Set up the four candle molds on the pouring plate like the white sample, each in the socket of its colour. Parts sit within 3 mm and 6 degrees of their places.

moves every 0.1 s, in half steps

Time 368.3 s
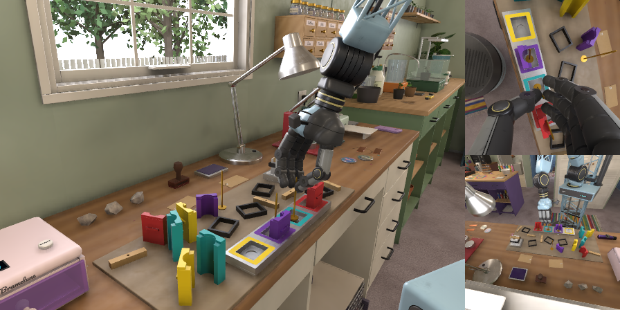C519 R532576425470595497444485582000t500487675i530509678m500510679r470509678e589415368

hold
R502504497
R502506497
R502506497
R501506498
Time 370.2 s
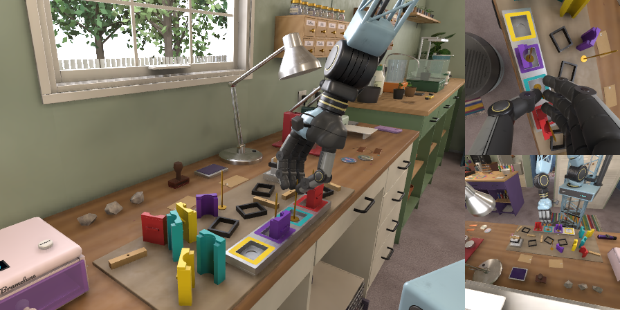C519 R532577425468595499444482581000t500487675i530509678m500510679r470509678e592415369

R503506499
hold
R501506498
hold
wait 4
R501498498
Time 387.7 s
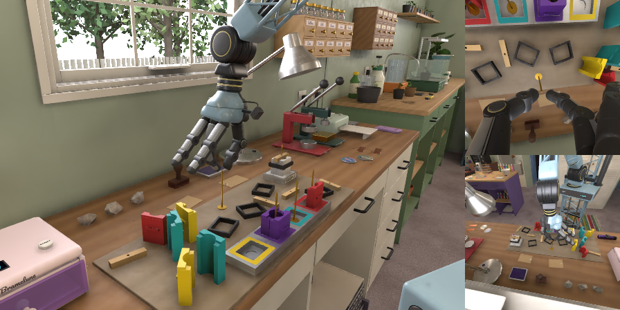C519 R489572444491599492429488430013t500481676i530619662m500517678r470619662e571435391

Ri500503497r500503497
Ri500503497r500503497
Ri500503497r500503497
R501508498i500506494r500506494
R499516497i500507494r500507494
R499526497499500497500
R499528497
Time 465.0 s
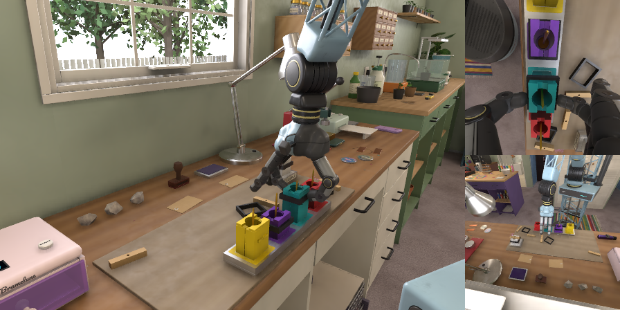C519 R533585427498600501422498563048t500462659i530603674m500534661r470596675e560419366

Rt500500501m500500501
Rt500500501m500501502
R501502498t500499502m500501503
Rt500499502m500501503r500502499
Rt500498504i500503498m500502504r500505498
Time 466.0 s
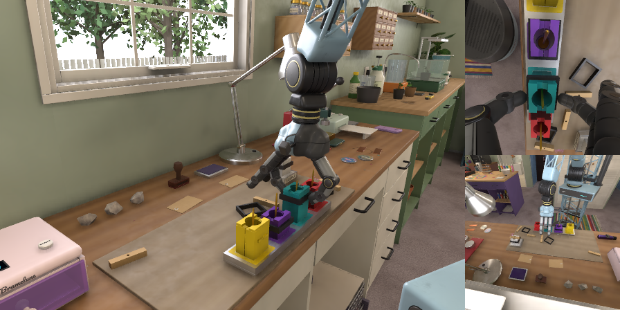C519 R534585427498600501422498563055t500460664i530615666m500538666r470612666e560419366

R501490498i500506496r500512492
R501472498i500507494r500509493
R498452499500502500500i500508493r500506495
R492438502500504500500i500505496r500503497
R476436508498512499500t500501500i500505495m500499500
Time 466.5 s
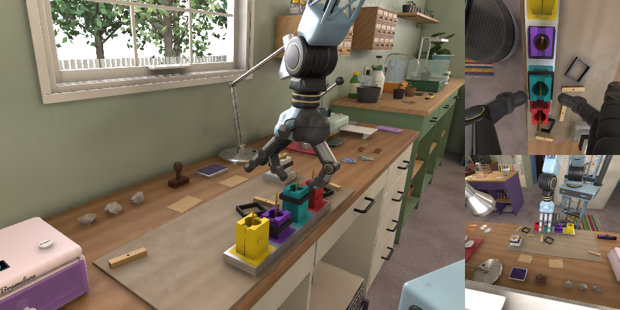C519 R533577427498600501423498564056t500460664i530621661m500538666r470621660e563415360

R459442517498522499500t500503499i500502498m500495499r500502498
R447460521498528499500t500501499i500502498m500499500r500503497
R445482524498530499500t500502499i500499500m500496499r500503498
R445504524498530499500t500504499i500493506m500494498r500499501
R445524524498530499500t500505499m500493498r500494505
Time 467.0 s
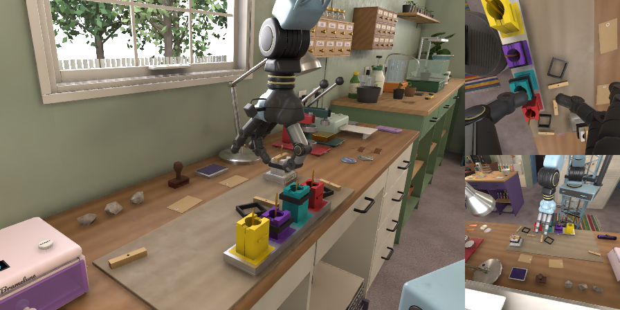C519 R519569434500600499442501581046t500463662i530620661m500533665r470621660e557416358

R446546523498528499500t500504499i500492506m500494498r500492506
R446566523500528500500t500497499i500506495m500506499r500505496
R454580521500526500500m500507500r500507494
R466586512499518502500r500509493
R482580506501510503500
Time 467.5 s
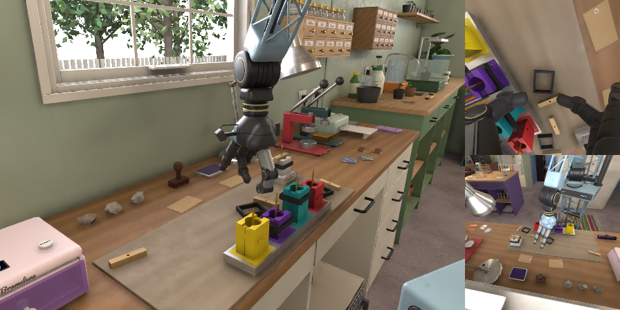C519 R508587438501600497459503591051t500462661i530624657m500536664r470623658e542429368

R494570501t500499500
R500552500
R503536499
R501518498t500499500
hold
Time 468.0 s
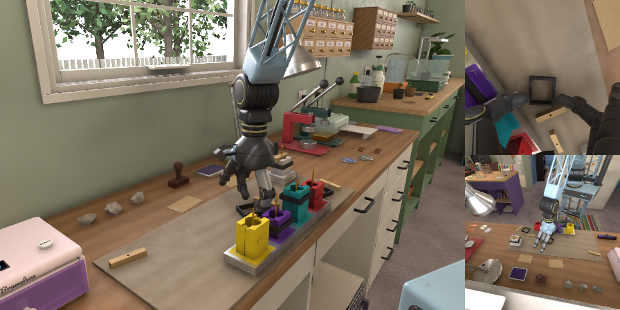C519 R507597439500600498460502592052t500461661i530624657m500537664r470625657e539435374

hold
hold
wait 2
R501506498501500498500
R502512497
R502520497
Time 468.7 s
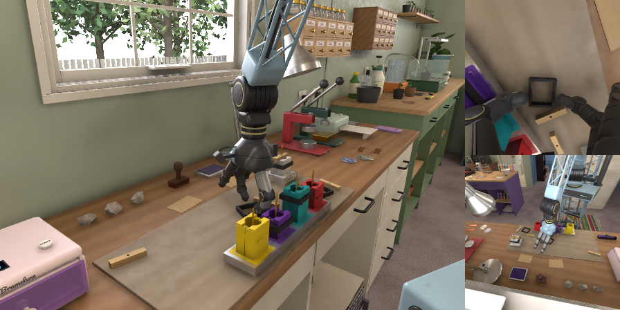C519 R507598438500600499460501592053t500460661i530625657m500537664r470625657e538436374

R501522498
R501520498
R500516500
R501512498
R501510498t500502497m500499497
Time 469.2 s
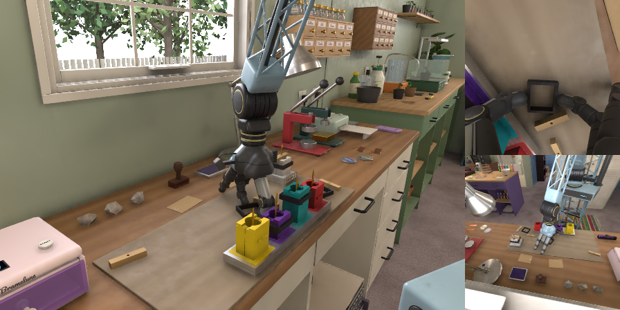C519 R507602439500600499460501592053t500460661i530625657m500536663r470625657e537438376

Rt500506497m500496497
R501508498m500495497
Rt500502501m500499500
Ri500499501m500496500r500498502
Rt500503501i500496504m500493499r500493506
Rt500504500i500492507m500491498
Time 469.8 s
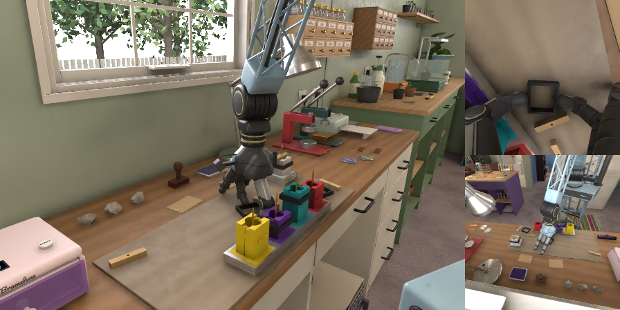C519 R507602439500600499460501592050t500462660i530624658m500535661r470623659e537439377

Rt500505500i500491507r500492506
R501498498t500505499i500492506m500492497r500492506
R501486498i500492506r500492506
R502470497t500506498i500492506r500492505
R501452498i500492505r500492505
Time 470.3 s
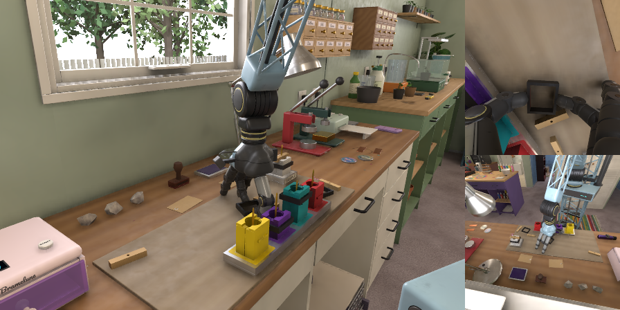C519 R507600438500600499460501592048t500462660i530612667m500534661r470611667e538437375

R500438493i500493505r500492505
R500428481500496500500i500494504r500492505
R499424460501488498500i500494503r500492505
R497422437501480498500i500499500r500492504e518452441
R495426421500476500500i500500499e523450434
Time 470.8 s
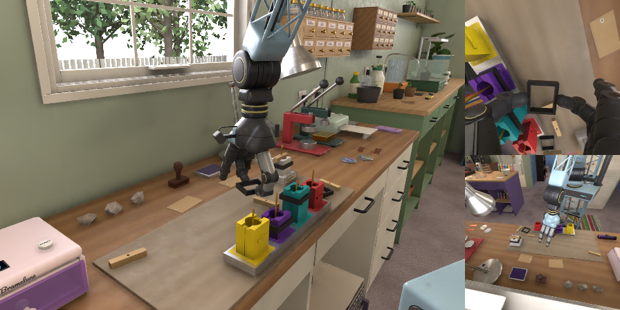C519 R507582432501600500454501589048t500463660i530602673m500534661r470600674e543425363

R496432415498476499500i500497501
R497444414498476499500i500494503r500497501
R496458412498476499500i500493503
R496474412498474499500i500494503
R495488414498474499500
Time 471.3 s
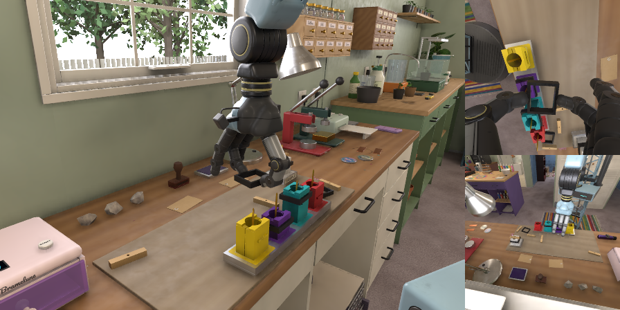C519 R506569410501600500436501577048t500463660i530597675m500534661r470595676e552413346

R495502414498476499500
R495514414498476499500
R497524425500478500500
R498534447500484500500
R500538469
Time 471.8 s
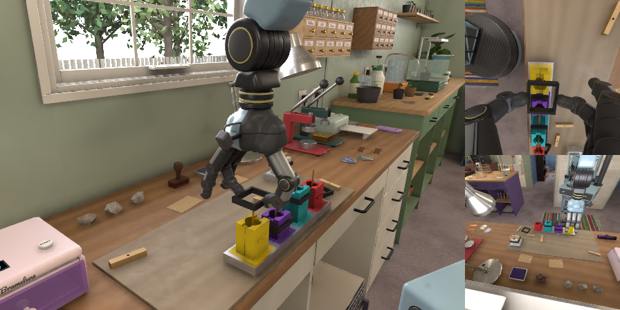C519 R505573392501600500422501563048t500463660i530595676m500534661r470595676e553410340

R500538488498498499500
R500530496
R501520498
R501512498
hold
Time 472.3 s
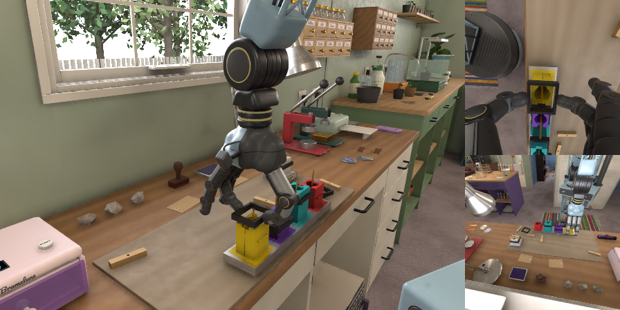C519 R505579390502600499422502562048t500463660i530595676m500534661r470595676e549413343

hold
hold
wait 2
R503504499
R504508500502498501500
R504510500
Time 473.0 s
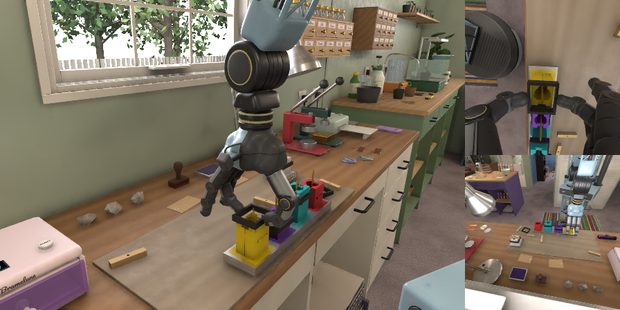C519 R505580391501600500421501562048t500463660i530595676m500534661r470595676e549413343

R502512501
R500512500
R501514498
R501518498
R501522498
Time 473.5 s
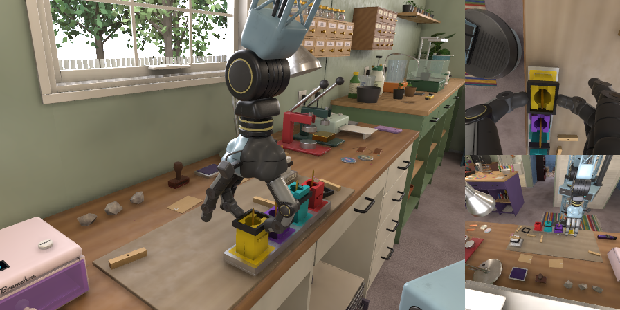C519 R505584391501600500421501562048t500463660i530595676m500534661r470595676e547415345

R501524498
R501522498
R501518498
hold
R501504498
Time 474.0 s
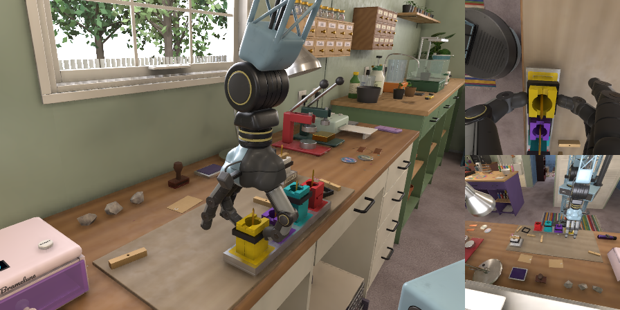C519 R505588391501600500421501562048t500463660i530595676m500534661r470595676e544417348

hold
hold
Rt500506498m500493499
hold
hold
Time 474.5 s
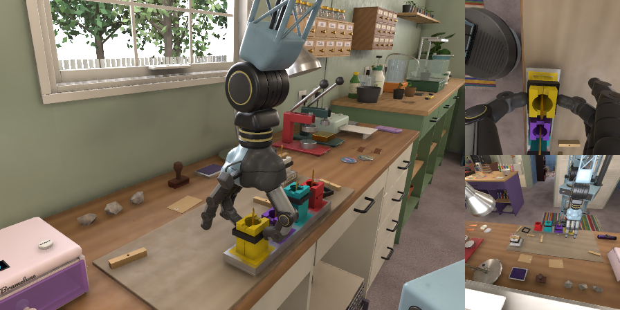C519 R505588391501600500421501561048t500463659i530595676m500535661r470595676e544417348

Rt500503499m500496499
Rt500499500m500499500
Rt500499501m500500501
Rt500499502m500500502
Rt500499503m500501503
Rt500499503m500501503
Rt500498504m500502504
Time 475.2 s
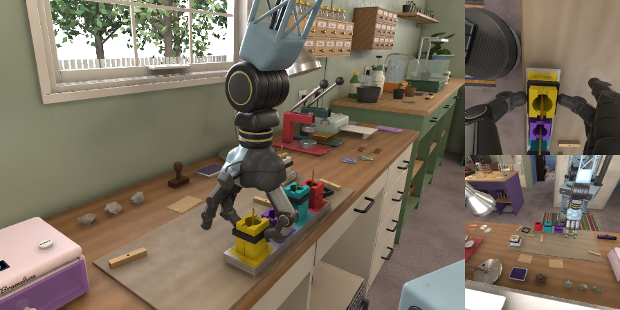C519 R505588391501600500421501561053t500461662i530595676m500537664r470595676e544417348

R501502498m500501502
Rt500499501i500511494r500511494
Ri500517491r500517491
Ri500520488r500517491
R501500498i500516489r500516490
R501492498i500513490m500501500r500514489
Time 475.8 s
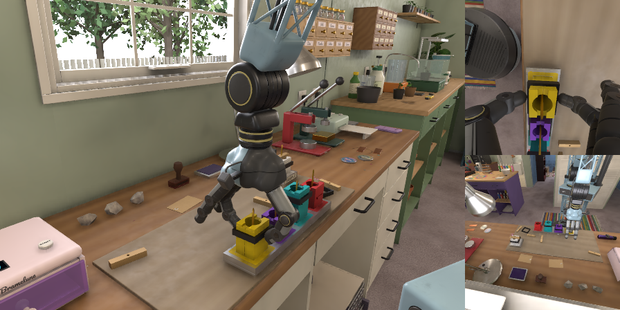C519 R505588391501600500421501561055t500459664i530614665m500538666r470613666e544417348

R501480498i500510492r500511491
R503464502500506500500r500507494
R510448511500516500500
R522440525500536500500t500501500m500499500
R535436546499560502500t500503499i500499501m500495499r500498502
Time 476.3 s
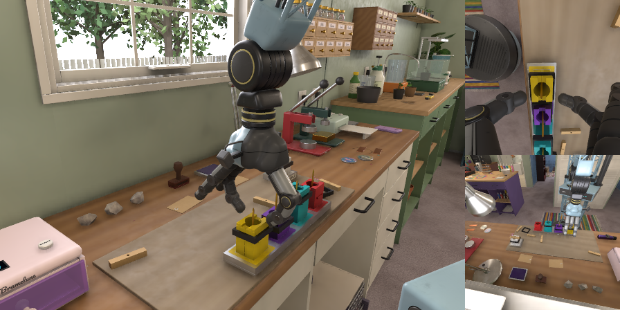C519 R507578393501600500429501570056t500460664i530624658m500539666r470624658e550413343

R546444559499578502500t500501499i500501499m500499500r500501499
R549454566498584499500t500502499i500499501m500496499r500499501
R548470563498584499500t500504499i500495504m500494498r500494505
R546486562500584500500t500505499i500492507m500492498r500493506
R548498563500584500500t500504499i500491507m500494498r500492506
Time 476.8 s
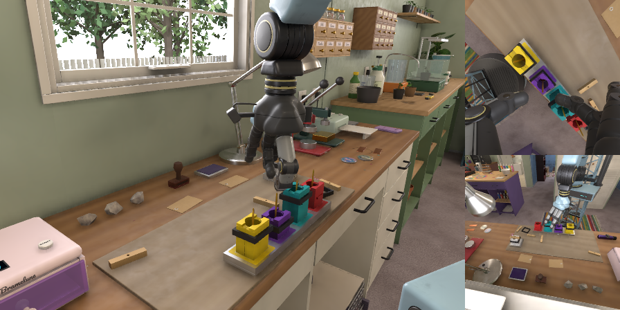C519 R518568409500600498492502600045t500464662i530620661m500532664r470619661e555410342

R548502563500584500500t500497499i500505495m500505499r500505495
R548502563500584500500e468522529
R548500563503582499500m500507500
R546500562503582499500i500504497
R548502563502582501500t500499500
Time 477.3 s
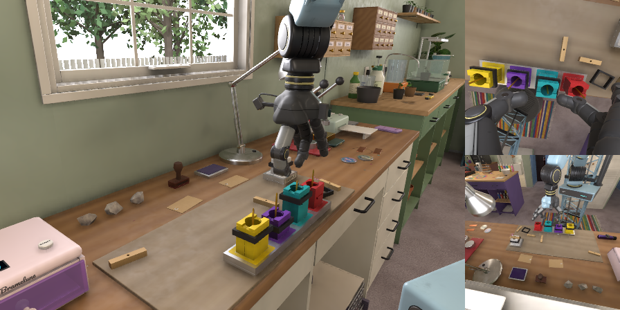C519 R529568425499600499561502579052t500461661i530625657m500536664r470624657e550414347

R548502563500584500500
R548500563500584500500
R546506562500584500500
R548516563502582501500
R548534563503582499500
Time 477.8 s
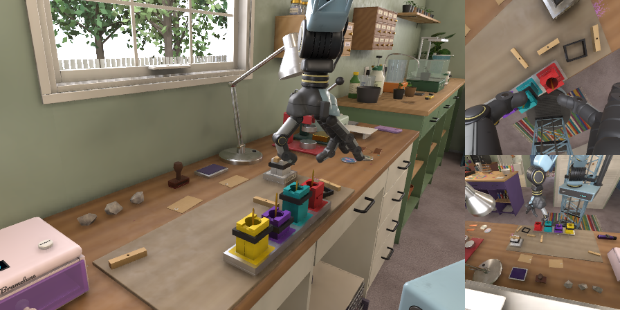C519 R541569442498600499598502517052t500461661i530625657m500537664r470624657e543421355

R546550562503582499500
R546564562502584501500
R548572563502584501500
R548574563502584501500
R546570562503582499500
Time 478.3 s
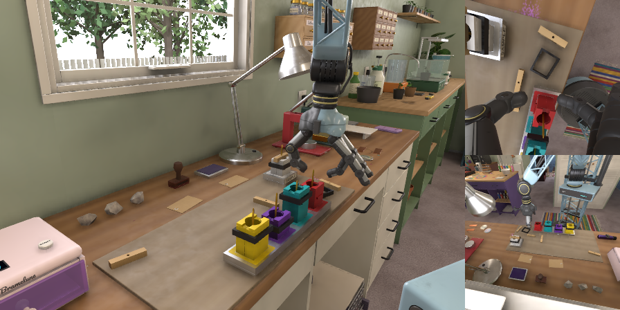C519 R551583456498600500588502453052t500461661i530625657m500537664r470624657e534437372

R542564554503570499500e466586566
R531552538502550501500e474570552
R516538520502528501500e485550535
R508524505
R503512499
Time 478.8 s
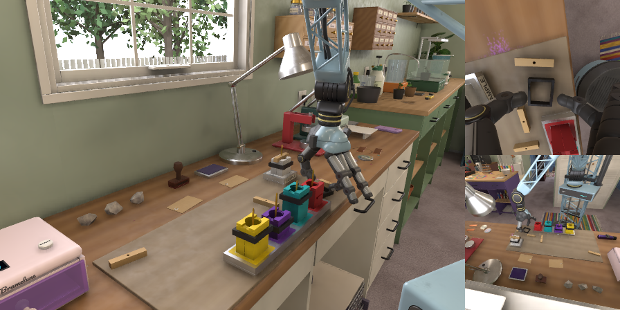C519 R559596467499600501558502418052t500461661i530625657m500537664r470624657e529451383

hold
hold
hold
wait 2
R498502499498502499500
R496506500497502501500
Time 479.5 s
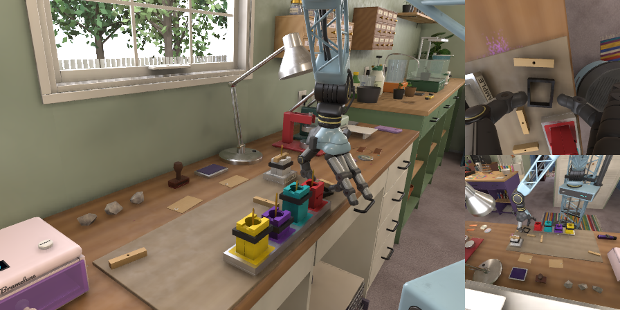C519 R559597467499600501558502418052t500461661i530625657m500537664r470624657e529451383

R494510501
R498514499497500501500
R498518499
R498520499
R501516498
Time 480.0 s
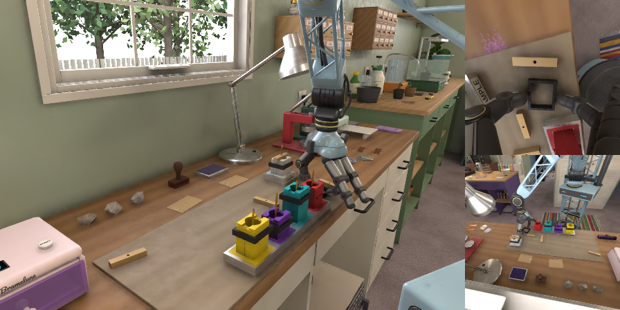C519 R557601467499600499557500418052t500461661i530625657m500537664r470624657e528454385

R501512498
R501510498
R501510498t500502498m500498498
Rt500506497m500495497
R501508498
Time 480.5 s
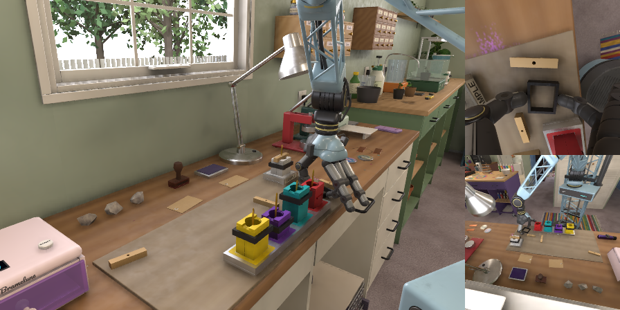C519 R558602467499600499557500418051t500462660i530625657m500536662r470624657e528455386

Rt500500501m500498500
Rt500501501i500498501m500495500r500499501
Rt500503500i500494505m500492499r500496504
Rt500505500i500492506m500491499r500493506
Rt500505499i500492506m500491498r500492506
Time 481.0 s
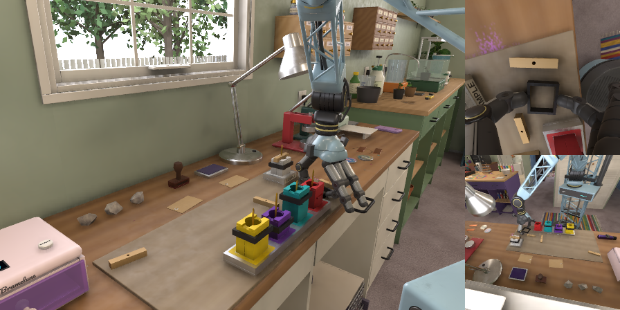C519 R558603467499600499557500418049t500463660i530620661m500535661r470621659e528455386

R501498498t500506498i500492506m500492497r500492506
R501486498t500505498i500492505r500492506
R499466494i500492505r500492505
R496446488500498500500i500492505r500492505
R489434479500494500500i500492505m500492498r500492505
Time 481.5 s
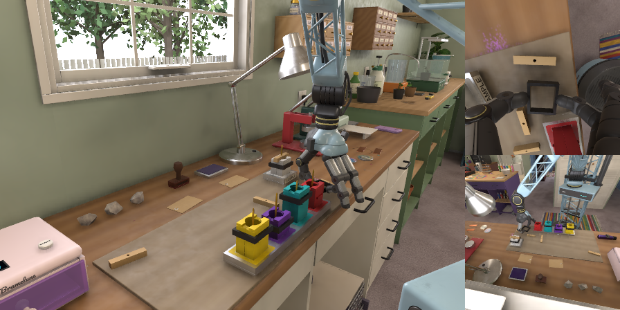C519 R557597466499600500558500418048t500463659i530608669m500535661r470609668e528451383

R485426467500488500500i500492505r500493504
R481420459500486500500i500492504r500493504
R479418454500486500500i500491504r500493504
R478422456498486499500
R479428454498484499500r500494503
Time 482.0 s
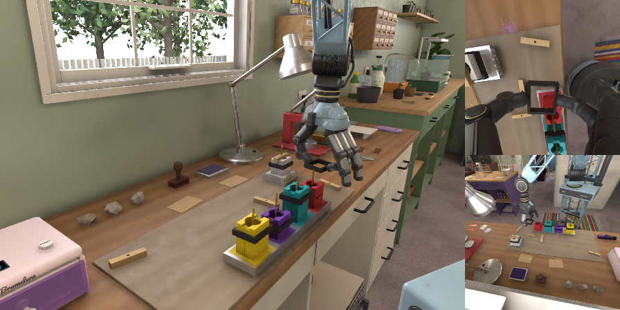C519 R552577457499600500566501425048t500463659i530596675m500535661r470599674e530436367

R478446456498484499500
R479472454500486500500
R478504456500486500500e488496481
R478534456498486499500
R481550462498488499500
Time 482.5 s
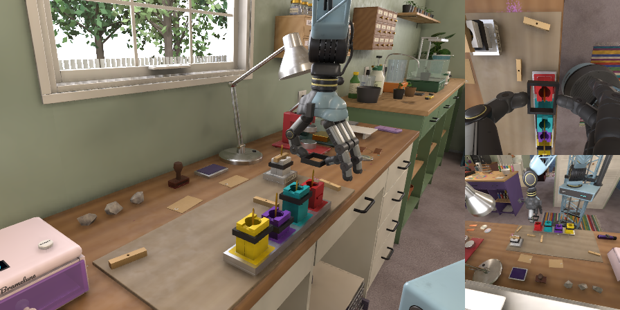C519 R547572446499600500576500434048t500463659i530595676m500535661r470595676e531429357

R486554473500492500500
R496544483500494500500
R498530492
R499516497
hold
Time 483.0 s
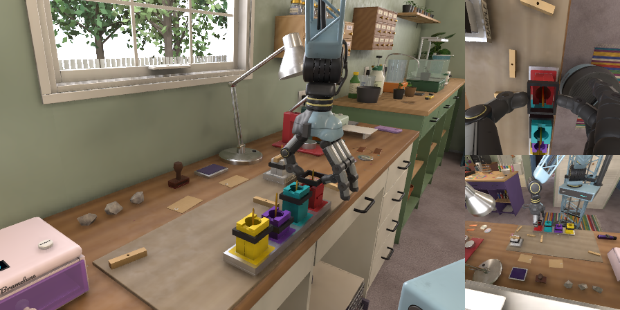C519 R545582442500600499578500438048t500463659i530595676m500535661r470595676e529432359

hold
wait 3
R501504498
R504506498499502502500
R504510498
R503510499
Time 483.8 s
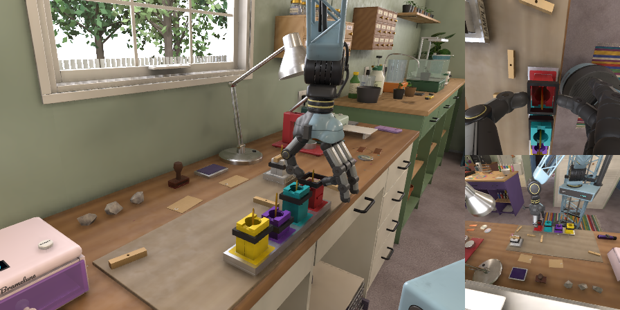C519 R545583442499600499578500437048t500463659i530595676m500535661r470595676e529432360

R501512498
R501514498
R501518498
R501522498
R499524497
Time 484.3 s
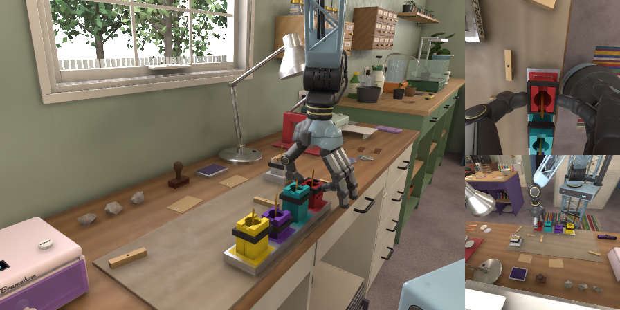C519 R545588442499600498578500437048t500463659i530595676m500535661r470595676e528434363

R501522498
R501516498
R503510499
hold
R501502498
